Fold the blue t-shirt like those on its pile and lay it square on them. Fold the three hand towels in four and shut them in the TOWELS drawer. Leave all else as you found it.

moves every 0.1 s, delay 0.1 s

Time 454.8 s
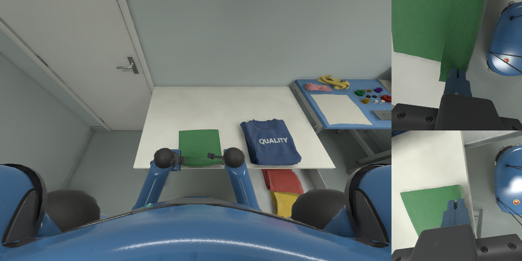C557 R541670308514595528501528404003e559650225 L477670307513595528501528404002e438651227 E500557

R501497523 L499497523
R500497526500500500500 L498497525500500500500
R500498529 L498497527
R500498530 L498498529499500500500
R500498530499500500500 L498499530
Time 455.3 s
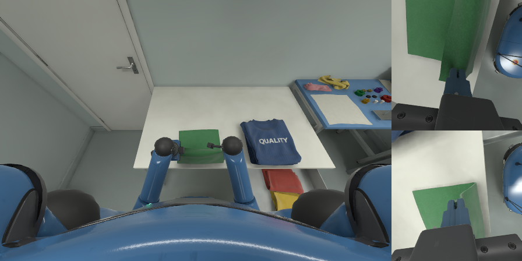C557 R541668322513594530501530405003e554652237 L477668320513594530501530405002e444652237 E500557

R500499529 L498499529499500500500
R500502528498500500500 L498501527498500501500
R500504527497499501500 L498504525496499501500
R499507525496499501500 L499508525496499501500
R500511524496499501500 L498511524496499501500
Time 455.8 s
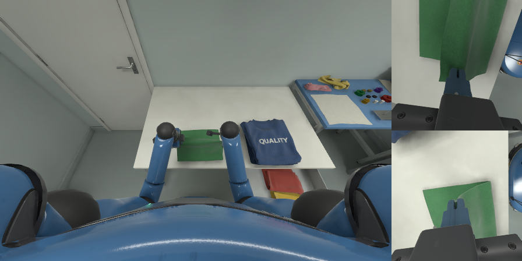C557 R541669337513596526501526404003e550651254 L475669335513596526501526403002e449651253 E500557

R500513523496499501500 L498513522496499501500
R500513522496499501500 L499513521496499501500
R500514520496499501500 L499514520496499501500
R500514519496500501500 L499514518496499501500
R500513518496500501500 L499514517497499501500
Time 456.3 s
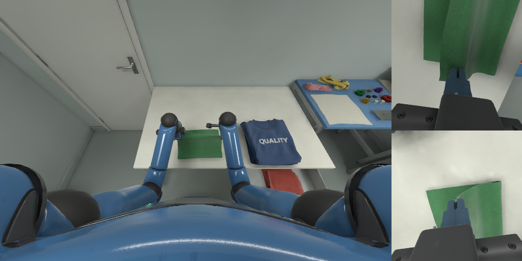C557 R541676349511597519502519402003e548649266 L475675347511598519502519402002e451649265 E500557

R500513516497499501500 L498513515497500501500
R500513514497499501500 L498512514497500501500
R500513513497499500500 L499512513497499501500
R500512512497499500500 L499513511497499502500
R500512511497500501500 L499512510497499501500
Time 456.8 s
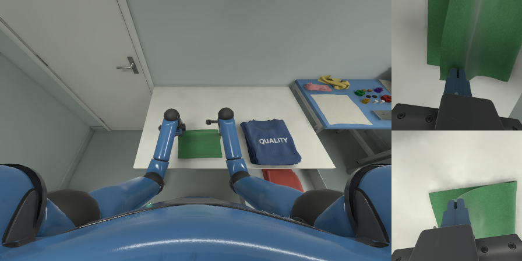C557 R541684359509599512503512401003e548645275 L474684356509599512503512401002e452646273 E500557

R500512509 L499512509498500501500
R500511508498500500500 L499511508498500501500
R500509507498499500500 L499510506498499501500
R501509506498499501500 L499509506
R501509505498500501500 L499508505499500501500
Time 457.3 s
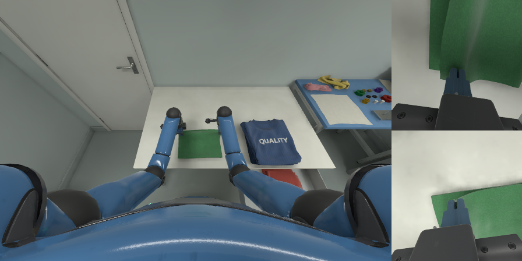C557 R540691364508599508504508400003e547643281 L474691361508599508504507400002e453643279 E500557

R500507505 L499508505498500501500
R500507505499500500500 L499507504
R500507504498500500500 L500506504499500500500
R501506503 L500506503499500500500
R501505503499500500500 L499506503499499501500
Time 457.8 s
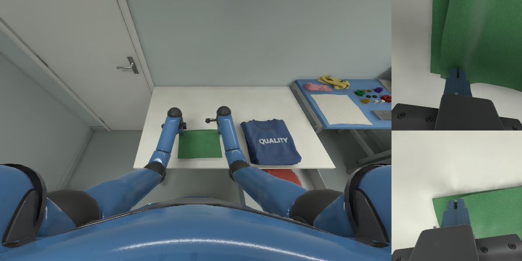C557 R540695367507600505504505400003e547641285 L474695364507600505504505400002e454641282 E500557

L499503502499499501500
R500501500
hold
hold
R500501500 L499502499
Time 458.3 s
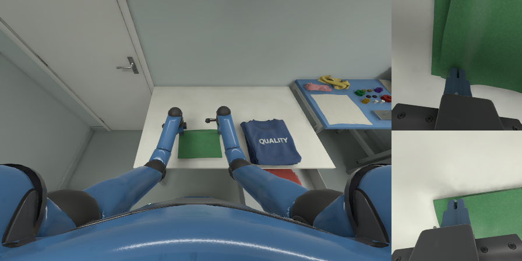C557 R540697368506600504504504400003e547640286 L474697365507600504505504400002e454640284 E500557

R500503501499499500500 L499505499499500500500
R499506502498499500500 L498507500498500501500
R499509502 L497509501498500501500
R499510502498500500500 L497510501498500501500
R499509502498499501500 L497509500
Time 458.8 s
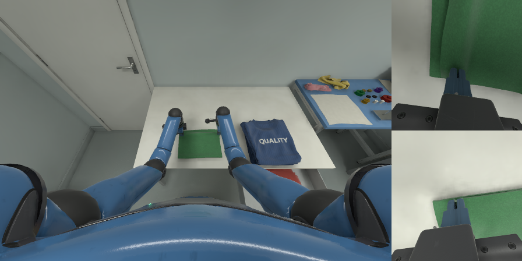C557 R540700369506600503505503400003e547639288 L473700365506600502505502400002e454640285 E500557

R499507502498499501500 L498507500499500501500
R500505501 L498506500
hold
hold
hold
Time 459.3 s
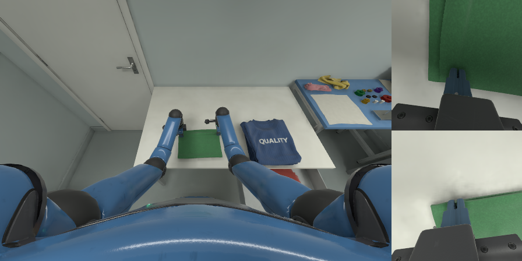C557 R539703370505600501506500400003e547638290 L472703365506600500504500400002e454639287 E500557

hold
L499501500
R500501500 L499502500
L499503500
R501501499 L499503500
R501501499 L499503499
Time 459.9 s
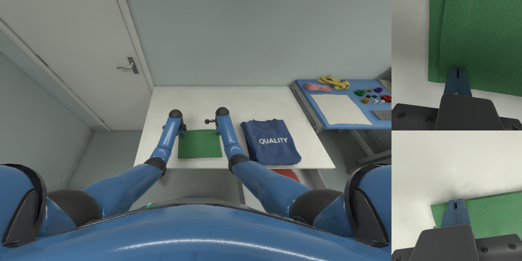C557 R539703370505600501506500400003e546637291 L472704365506600501504500400002e454639287 E500557

R501502500 L499504499
R500502500499500499500
hold
hold
R501501500499500500534 L499503500499500500536
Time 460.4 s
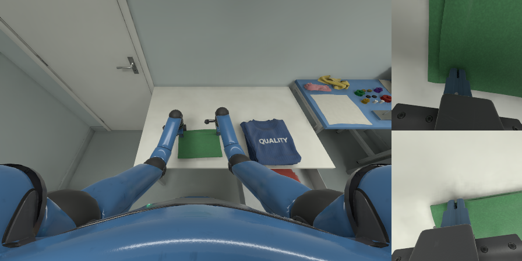C557 R539704370506600500506500400003e546637291 L472704366505600501505501400002e454639287 E500557

R501501502 L499503501
R500501504 L499503503
R500500505 L499502505
R500500506 L500501506
R500500506 L500501506
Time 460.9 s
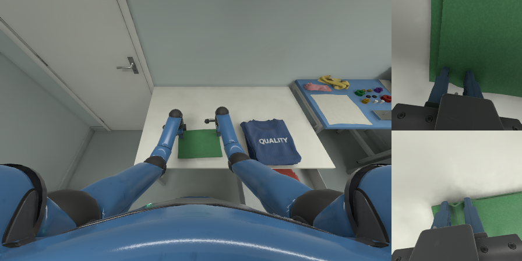C557 R539704371506600500505499400033e546636292 L472705367505600500505500400035e454638288 E500557

R499500506 L500501506
R499500505 L500502505
R500502504 L500502504
R500503502
R500503501
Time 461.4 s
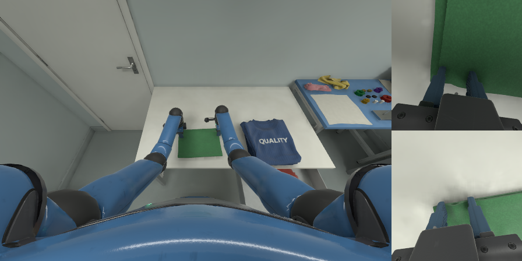C557 R539704374506600499506499400037e546634296 L472705369505600500505500400037e454636292 E500557

R500504500
hold
L500503501
hold
hold
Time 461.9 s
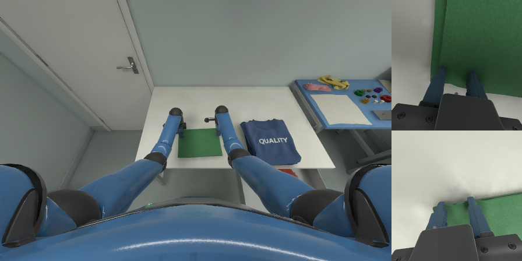C557 R539705374506600500506499400037e546634296 L472705370505600500505500400037e455636292 E500557

hold
R500498500501500500505 L500498500501499500504
R500493500 L500493500
R500490500501499500500 L500490500501499500500
R500488499502499500500 L500487501
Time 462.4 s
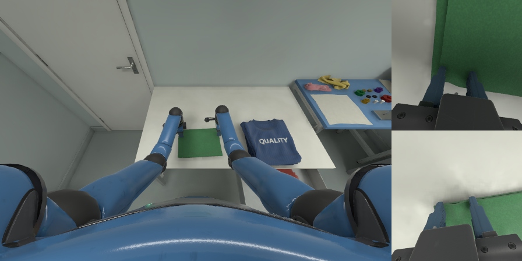C557 R539703374505600501506500400042e546634295 L472703369505600501506501400038e454636290 E500557

R500487498502499500500 L500486500502499500500
R500486498502499500500 L500486499502499500500
R500487498 L500488499502499500500
R500489498501499500500 L500489500502498500500
R500492498502497500500 L500491500501496500500
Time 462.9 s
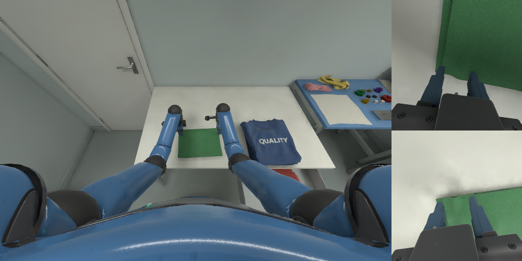C557 R539696373505600504508504400042e546637292 L472696369505600505508504400041e454638288 E500557

R500494497501495500500 L501492499501494500500
R500494494501494500500 L503492498502493500500
R501493493501493500500 L505492498502491499500
R501493490501492500500 L507492497502490499500
R501494488500491500500 L509492497502489499500
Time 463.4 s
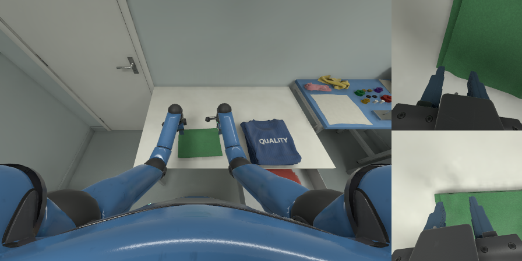C557 R540692370505600507518506402042e547639287 L473692369505600508521507403041e454639286 E500557

R501494486500490500500 L511492496502488499500
R502493484501490500500 L514492495502488499500
R503493481501490499500 L517493494502487500500
R503494478501489499500 L519493493502486500500
R502494475501488500500 L521493492503486499500
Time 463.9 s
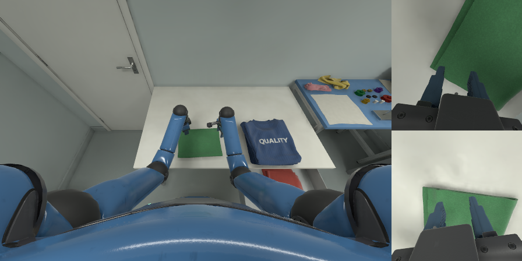C557 R541689361504599510537508407042e548644279 L481688366503599514544511411041e457641282 E500557

R502495473500488500500 L522494492503485499500
R502495472501488500500 L523496492503485499500
R502496471501487500500 L523497492503485499500
R502497470501487500500 L522498492503485498500
R501497470500487499500 L522499492502485498500
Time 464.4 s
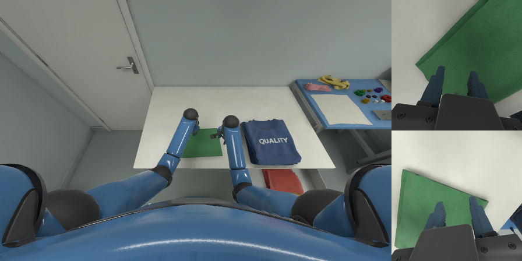C557 R542686346501599513558510419042e550649264 L493685362500598520567515428041e461642279 E500557

R501497471500486499500 L521499492502486498500
R500498473501486500500 L521499492502486498500
R499500474501487500500 L521500492502487498500
R498500476501487500500 L522500492502488498500
R498500478500486500500 L522500491502488499500
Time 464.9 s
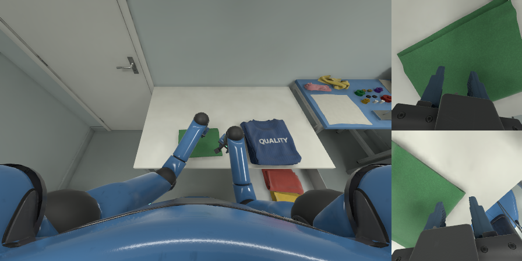C557 R542685331498599514577511437042e552652248 L505685358498597524585514449041e466642276 E500557

R498500479500485500500 L521500492502488499500
R498500480500485500500 L520500492502488498500
R498500480500486500500 L520500492502488498500
R498500481500487500500 L520500492501489498500
R498500483500488500500 L519500493501490498500
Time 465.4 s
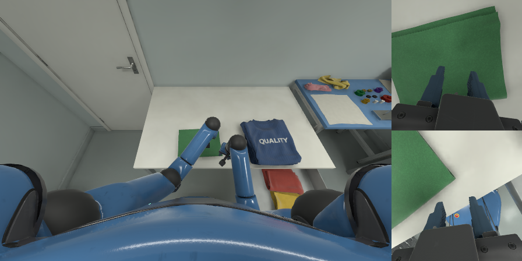C557 R541685320494599514591511460042e553652237 L517685353495596527594514470041e471641275 E500557

R498501484500488499500 L517500493501491499500
R498501485500489499500 L517500493502491499500
R498500487500490500500 L516500494502492499500
R498501487500490500500 L515500495501492498500
R498501488500491500500 L514500495501492498500
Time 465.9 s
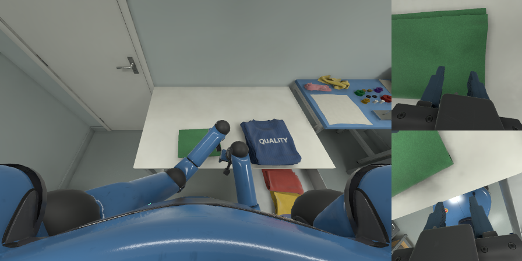C557 R540685312492599513597510480042e554651229 L526685350492596528598512486041e476639275 E500557

R496500488500491499500 L515500496501490500500
R494499489501490497500 L515500497501488502500
R493499489502490496500 L514500498500485503500
R499501492501492496500 L510500496500489504500
R498501492501492498500 L510499498501490502500
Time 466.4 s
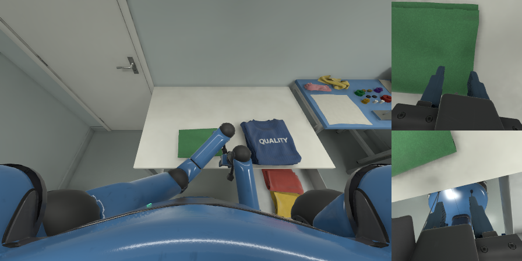C557 R540686306488599511599513493042e555650224 L532686347494595529599508494041e479638274 E500557

R496500492501493497500 L510499498500489502500
R495500492501492496500 L510499499500487503500
R495500492502492494500 L511499499500485504500
R494501493502492493500 L511499500500483505500
R494500494 L509499501
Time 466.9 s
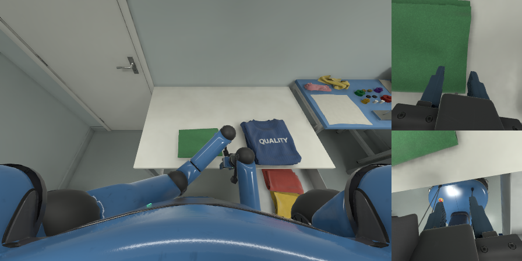C557 R541686303484598509599517499042e554650221 L536686345499595531600503493041e479639272 E500557

R494500496502493492500
L505499504498483508500
hold
hold
B504500500
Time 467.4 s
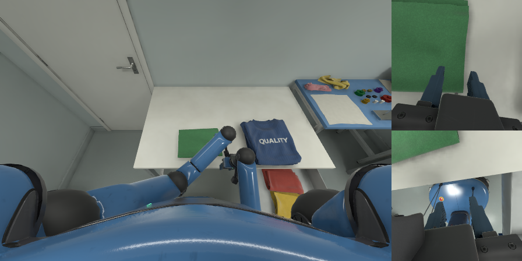C557 R540686303483598509598518500042e554650220 L536686345500595532600502493041e478640272 E500557

L505499503 B512500500
B521500500
B527500500
B532500500
B534500500
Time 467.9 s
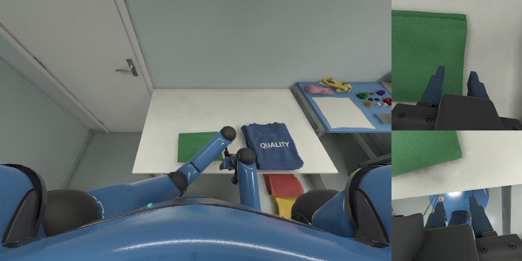C557 R540686303482598509598518500042e554650219 L536686345500595532600502493041e478640270 E500557

B534500500
R495500496503494491500 B530500500
B525500500
B518500500
B510500500
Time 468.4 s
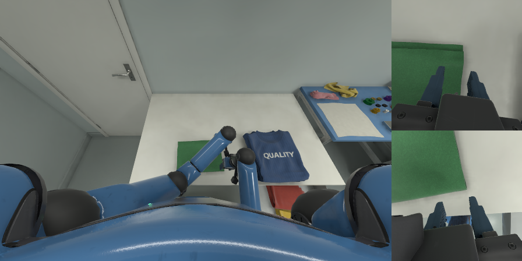C557 R540686302483598509598518500042e554649218 L536686344500595531600502493041e478640270 E500557

hold
hold
hold
hold
hold
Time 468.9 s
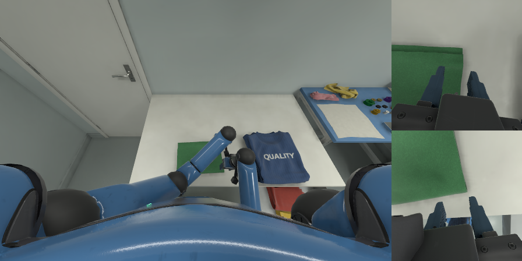C557 R540686303483598509598517500042e554650221 L536686345500595532600502493041e478640273 E500557

hold
R501500500500500500500 L497500500500500501500
R501499498501500500500 L494499499499499501500
R502500498504498494500 L488502499497491507500
R502500498504497494500 L489500501497490507500
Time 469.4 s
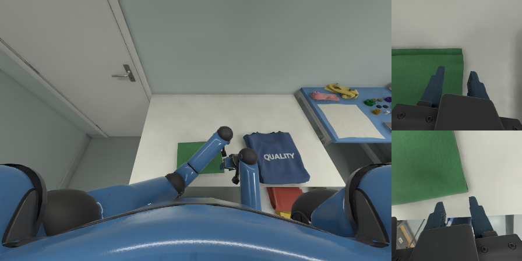C557 R541686302480598509598520498042e553649220 L535686345504595532599500489041e476641270 E500557

R503500499503498497500 L489501501497493506500
R502500501504499498500 L491501502497495505500
R501502501504500499500 L494501504496497504500
R500503501503500500500 L498502506495498503500
R500503502502500500500 L501503507496499501500
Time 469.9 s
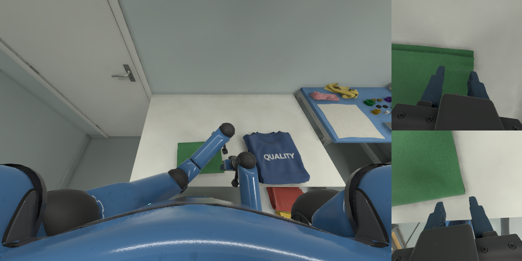C557 R541687302484597516599516502042e554648215 L531686346493596525600508497041e479638274 E500557

R499503503502500500500 L503504507497500501500
R499503502 L503504506498500501500
R499502501501500500500 L503502505498500500500
R500501501 L502501503
R500500500
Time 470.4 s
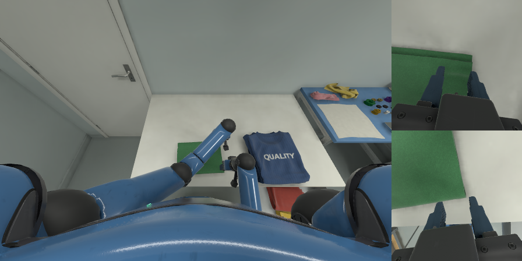C557 R541688303484597518599516502042e554648214 L532688350491598520600510498041e482634279 E500557

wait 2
R500500500
hold
R500501500 L500501500
R499503500 L501503500500499501500
R499507501500499500500 L502506500
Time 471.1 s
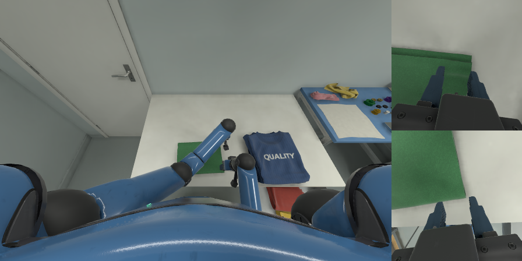C557 R541689303484597518599516502042e554648214 L533689350491598520600510498041e483634280 E500557

R499510501 L503509500500498501500
R499512502501499500500 L504512499500497501500
R498515502501498499500 L505514500500497501500
R498517502 L505517500500497501500
R498517502500499500500 L505517500500497502500
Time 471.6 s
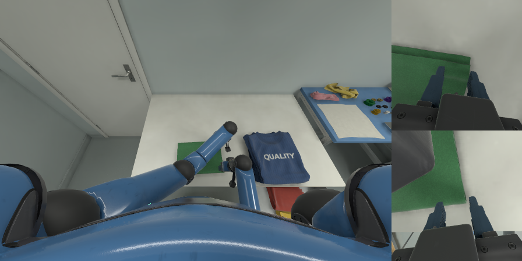C557 R540695304484597518599515505042e555648214 L535695350488597520599512502041e485632281 E500557

R498515502501499500500 L505515500500497502500
R498513502501498500500 L504513500500498501500
R499510501 L503510500500498500500
R499507501 L502507500
R499504501 L501504499
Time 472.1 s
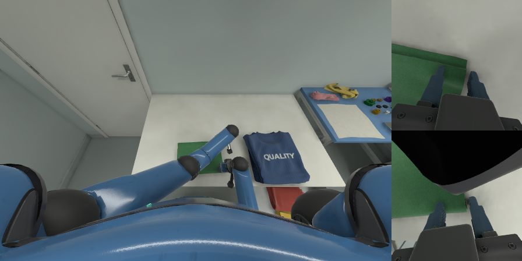C557 R539703305484597519599515507042e555648214 L537703350485597519599514507041e490627284 E500557

L500502499500500501500
R500500500
L501499500
hold
hold
hold
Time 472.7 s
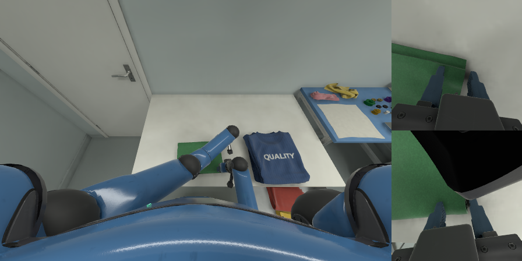C557 R539704305484597519599515507042e555648215 L537704350484597519599515507041e491626285 E500557

R500501500 L499501501
L499502501
R499501500 L500503500
R499501500 L500503500
R500501500 L499503501
R500501500 L499503501
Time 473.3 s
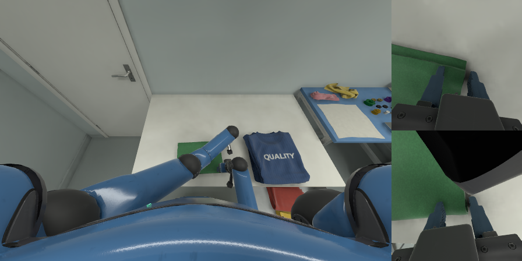C557 R539704305484597519599515507042e555648215 L537705350484597519599515507041e491625285 E500557

L499504501
R500501501
R500502501
hold
R500501501
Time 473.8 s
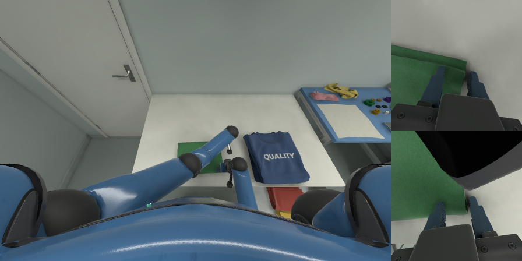C557 R539705306484597519599515507042e555648215 L537705351484597519599515507041e492625287 E500557

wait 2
R500500501500500500497 L499504501500500500497
R500500501500500500496
R500500501500500500508 L499503500
R501501501500500500497 L499503500501499501496
L499503500501499501508
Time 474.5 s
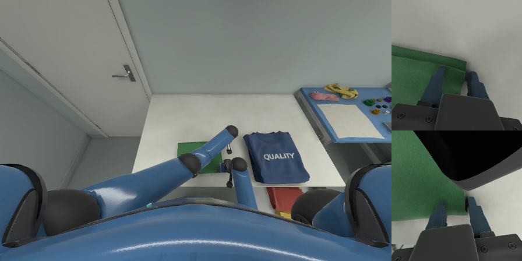C557 R539705306484597519599515507038e555648215 L537705350485597518599514507041e491625286 E500557

R500501500 L499502500500500500497
R500501501500500500497
R500502501 L499503500
R500502501500500500497
L500503501500500501497
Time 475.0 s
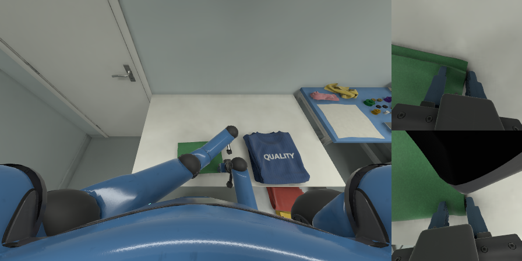C557 R539705306484597519599515507032e555648215 L537705350485597519599514507034e491625286 E500557

R500501501500499500497
L500503501500500500497
R500502501500500500497 L499504501
L499503500500500500497
R500502501500500500497
